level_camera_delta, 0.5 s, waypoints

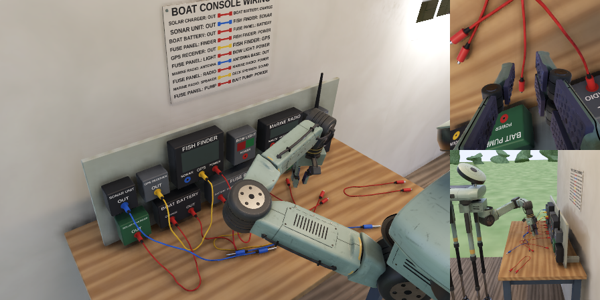R 253 736 912, -7 98 21, -99 -5 -11, 22. Base. Camera 853, 0 56 83, 100 -1 0

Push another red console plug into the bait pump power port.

R589540535500568505500 B500500500
